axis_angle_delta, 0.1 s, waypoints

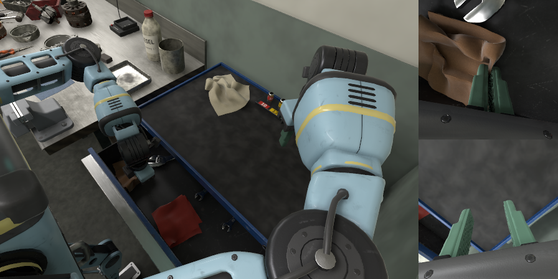R 583 -262 322, 5 9 -99, 84 -55 -1, 40. L 312 82 33, 0 20 -98, -2 -98 -20, 4. Base. Camera 188 -381 761, 44 45 -78, 73 -69 1

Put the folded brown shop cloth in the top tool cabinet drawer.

right position: 0.0 0.1 0.0
left position: 0.0 0.1 0.1; rotation: -0.85 -0.09 0.51 0.9; gripper: 1.4
base: 0.0 0.0 0.0
